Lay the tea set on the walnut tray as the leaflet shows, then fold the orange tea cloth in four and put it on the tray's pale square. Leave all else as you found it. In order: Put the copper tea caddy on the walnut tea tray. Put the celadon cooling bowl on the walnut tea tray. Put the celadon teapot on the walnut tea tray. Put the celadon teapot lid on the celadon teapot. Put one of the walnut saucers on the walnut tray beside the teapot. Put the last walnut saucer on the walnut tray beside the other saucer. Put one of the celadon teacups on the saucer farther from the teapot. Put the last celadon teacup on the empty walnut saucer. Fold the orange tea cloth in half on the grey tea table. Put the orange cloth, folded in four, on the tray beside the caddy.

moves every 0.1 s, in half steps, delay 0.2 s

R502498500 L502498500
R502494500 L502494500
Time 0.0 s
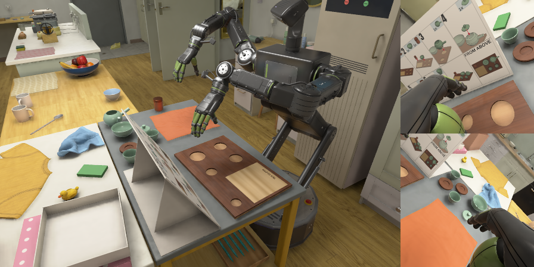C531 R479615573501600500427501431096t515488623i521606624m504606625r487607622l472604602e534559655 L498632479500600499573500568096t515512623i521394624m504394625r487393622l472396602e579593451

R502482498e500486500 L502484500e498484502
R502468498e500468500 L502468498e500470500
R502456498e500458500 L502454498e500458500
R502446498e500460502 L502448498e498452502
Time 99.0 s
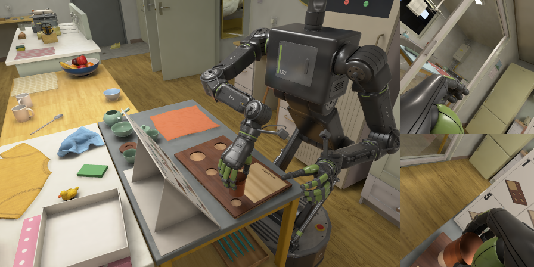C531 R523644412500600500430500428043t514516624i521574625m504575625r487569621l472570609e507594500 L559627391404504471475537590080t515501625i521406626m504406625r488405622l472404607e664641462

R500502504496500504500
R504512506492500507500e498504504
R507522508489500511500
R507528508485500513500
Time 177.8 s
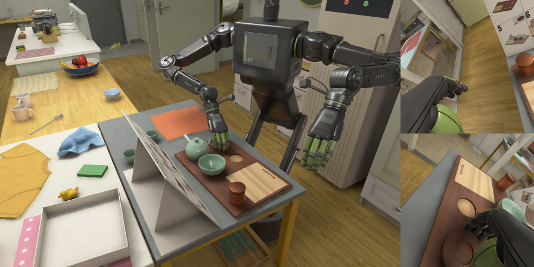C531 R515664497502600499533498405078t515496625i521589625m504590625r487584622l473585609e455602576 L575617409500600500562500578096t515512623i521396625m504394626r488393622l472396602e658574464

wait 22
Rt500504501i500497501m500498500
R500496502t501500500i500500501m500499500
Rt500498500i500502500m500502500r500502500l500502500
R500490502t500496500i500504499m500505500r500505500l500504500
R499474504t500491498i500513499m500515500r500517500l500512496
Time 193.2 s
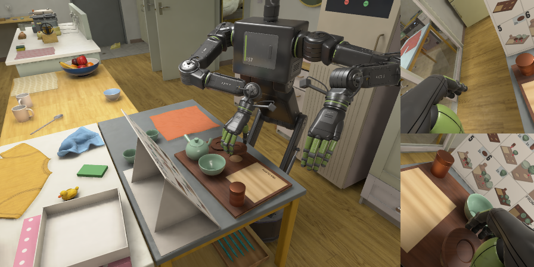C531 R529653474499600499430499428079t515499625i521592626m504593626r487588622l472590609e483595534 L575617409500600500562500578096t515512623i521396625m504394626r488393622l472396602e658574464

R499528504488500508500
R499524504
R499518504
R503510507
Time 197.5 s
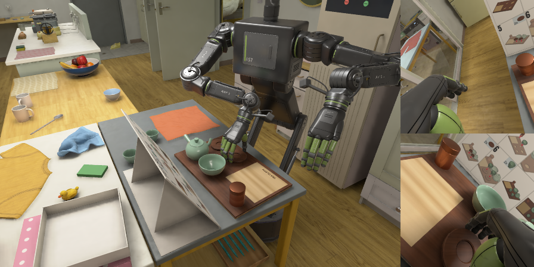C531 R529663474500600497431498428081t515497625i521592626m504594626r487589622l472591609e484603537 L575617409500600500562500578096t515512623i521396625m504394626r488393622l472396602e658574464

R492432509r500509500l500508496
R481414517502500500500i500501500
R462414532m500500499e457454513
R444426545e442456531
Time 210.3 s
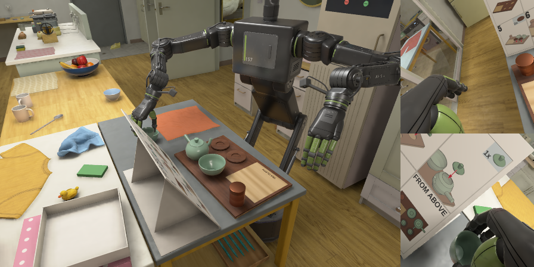C531 R441642490501600500434501425048t515515624i521578625m504579625r487572622l473574609e448582583 L575617410500600500562500578096t515512623i521396625m504394626r488393622l472396602e659574464

R610480523502492498500
R612482511500490500500
R612482497500490500500
R612480486500492498500e513500433
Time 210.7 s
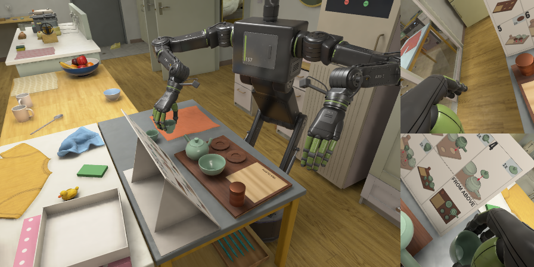C531 R463638496501600500439501421048t515515624i521578625m504579625r487572622l473574609e447581587 L575617410500600500562500578096t515512623i521396625m504394626r488393622l472396602e658574464

R610480476500492498500e520496418
R605480469500490500500e527500413
R608482463500490498500e534500408
R604480461500492498500
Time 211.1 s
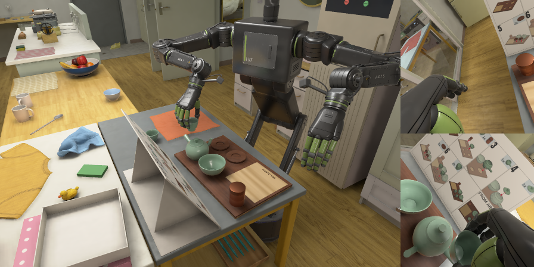C531 R487635492501600500444501417048t515515624i521578625m504579625r487572622l473574609e450582574 L575617409500600500562500578096t515512623i521396625m504394626r488393622l472396602e658574464

R600482460500492500500
R600486458500490500500
R600500460498490500500
R596518461498492498500e565512428
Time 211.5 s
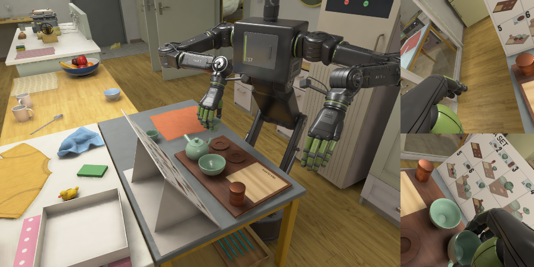C531 R509631483501600501450501413048t515515624i521578625m504579625r487572622l473574609e459582554 L575617409500600500562500578096t515512623i521396625m504394626r488393622l472396602e658574464

R574544472500494498500
R548564482500496500500
R521562493498498500500
R506544499
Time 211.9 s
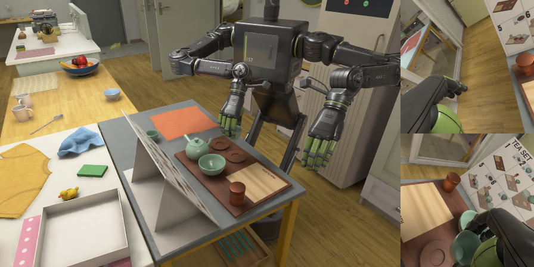C531 R528638475501600501455502411048t515515624i521578625m504579625r487572622l473574609e472585539 L575617409500600500562500578096t515512623i521396625m504394626r488393622l472396602e658574464

R500522502
hold
hold
hold
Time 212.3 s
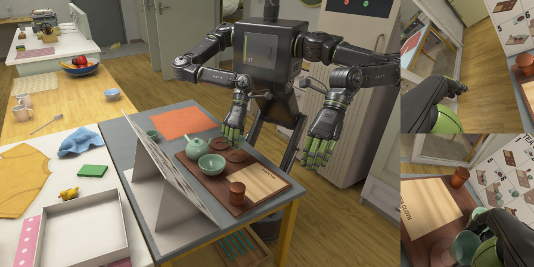C531 R530646474502600500455501411048t515515624i521578625m504579625r487572622l473574609e475592538 L575617410500600500562500578096t515512623i521396625m504394626r488393622l472396602e658574464

hold
hold
R497496504t500521496i499491499
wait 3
Ri499490499r501498499
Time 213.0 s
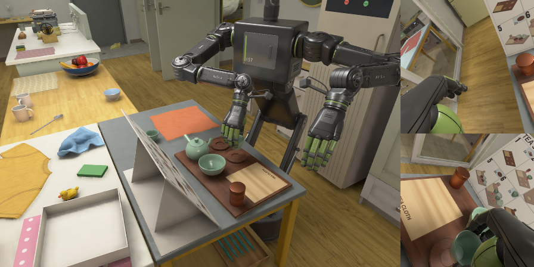C531 R529646474502600500455501411048t515515624i521578625m504579625r487572622l473574609e475592538 L575617409500600500562500578096t515512623i521396625m504394626r488393622l472396602e658574464

hold
hold
R499504504495500503500
R501512506488500508500
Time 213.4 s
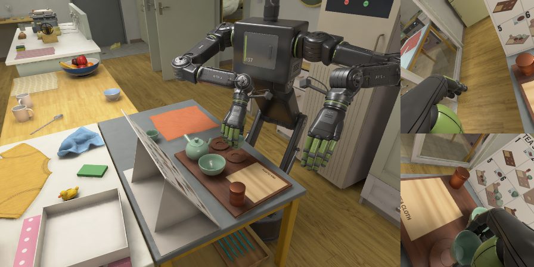C531 R529646474502600500455501411048t515515624i520578625m504579625r488572622l473574609e475592538 L575617409500600500562500578096t515512623i521396625m504394626r488393622l472396602e658574464

R505518509486500510500
R507520509484500510500e511512496
R507522509482500511500
R505522509482500511500
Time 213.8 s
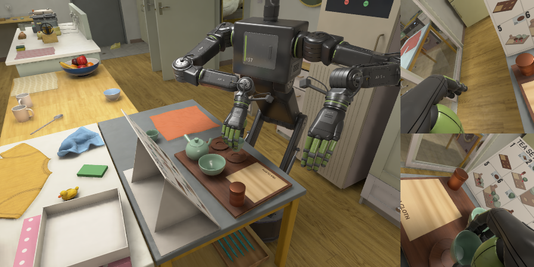C531 R530649475496600493455492411048t515515624i520578625m504579625r488572622l473574609e475593538 L575617409500600500562500578096t515512623i521396625m504394626r488393622l472396602e658574464

R503518507484500510500
R503514507489500506500
R501514504
R499514504498500502500
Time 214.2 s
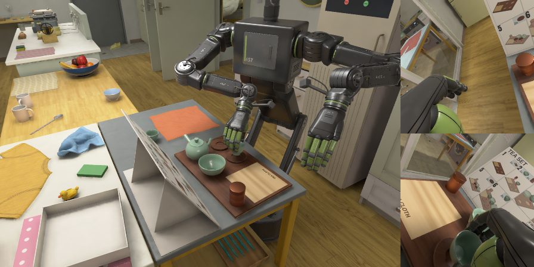C531 R530654475488597480457477413048t515515624i520578625m504579625r488572622l473574609e477597538 L575617409500600500562500578096t515512623i521396625m504394626r488393622l472396602e658574464

R503508509
R504502511502500498500
R501500504513500494500
R495500495522500490500e497484495
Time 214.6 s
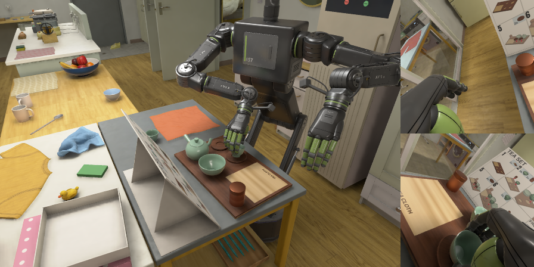C531 R531656476488597479457476413048t515515624i520578625m504579625r488572622l473574609e478599539 L575617409500600500562500578096t515512623i521396625m504394626r488393622l472396602e658574464

R492502488527500486500
R492502487527500486500t499520496r500498500
R495498493518500491500
hold
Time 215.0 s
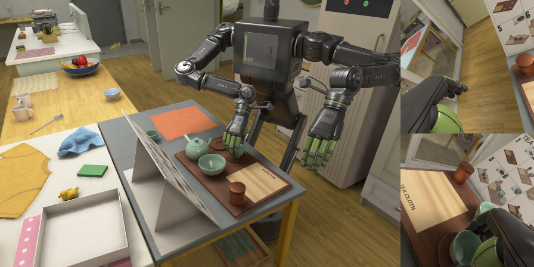C531 R530657475495600495455494411048t515515624i520578625m504579625r488572622l473574609e478597538 L575617409500600500562500578096t515512623i521396625m504394626r488393622l472396602e658574464

hold
R498498502
hold
hold
hold
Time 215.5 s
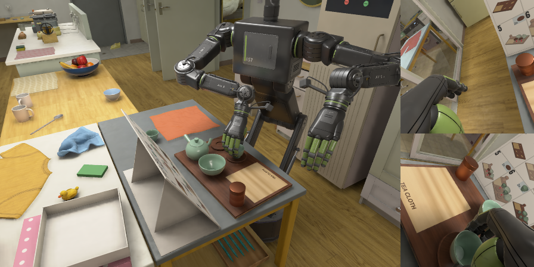C531 R530657474498600501455500410048t515515624i520578625m504579625r488572622l473574609e477596538 L575617409500600500562500578096t515512623i521396625m504394626r488393622l472396602e658574464

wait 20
R500496502t500511499i500495500m501494499r500499500
R500494502t500501500i500499500m500499500r500499500
Rt500498500i500502500m500502500r500502500l500502500
R499492504t500497500i500504500m500504500r500504500l500505500
R499476504t500492500i500509500m500509500r500515500l500512500
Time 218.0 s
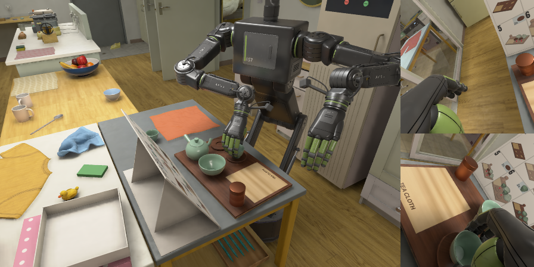C531 R530657474498600501455500410049t515514624i521578626m504579626r488572622l473574609e477596538 L575617409500600500562500578096t515512623i521396625m504394626r488393622l472396602e658574464

R497456504t500481499i500519499m500518499r500519501l500520498
R486432510t500484500i500515500m500514500r500519500e482462501
R471420515t500491500r500512499e468450511
R447426526t500499500i500501500r500506499l500504498e452454531
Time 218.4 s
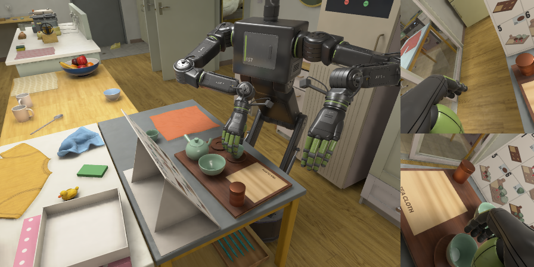C531 R529652475498600500455500411069t515505625i521589626m504589626r488585623l472587609e477594538 L575617409500600500562500578096t515512623i521396625m504394626r488393622l472396602e658574464

R425444536e438462553
R408466543
R403484547
R401496546
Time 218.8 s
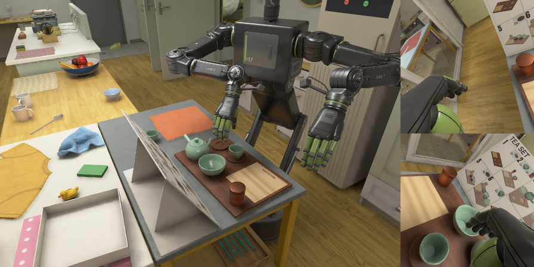C531 R519638479498600500455499411086t515496624i521597626m504597626r487597622l473595607e466584545 L575617409500600500562500578096t515512623i521396625m504394626r488393622l472396602e658574464

R403500545e450490593
R403502545e455484596
R401500546498500500500e463482601
R401500546
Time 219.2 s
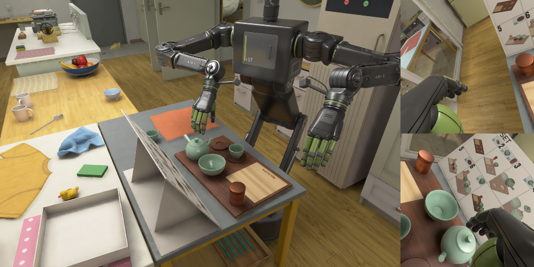C531 R497636489499600500455500410086t515496624i521597625m504597626r487597622l473595607e453582564 L575617410500600500562500578096t515512623i521396625m504394626r488393622l472396602e658574464

R401500546500502498500
R401502546
R401502546
R401502546e499486579
